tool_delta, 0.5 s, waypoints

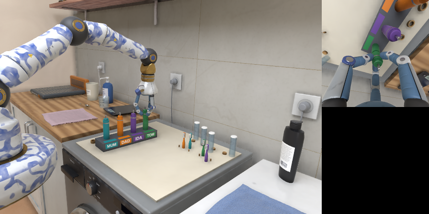R -58 317 1063, -3 100 3, -61 -5 79, 17, tips 0 -13 144, 17 10 146, -15 10 146. Base. Camera 441, 1 26 97, 100 -3 0

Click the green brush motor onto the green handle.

R501499521500501500509t500526482i463478469m537477468 B500500500
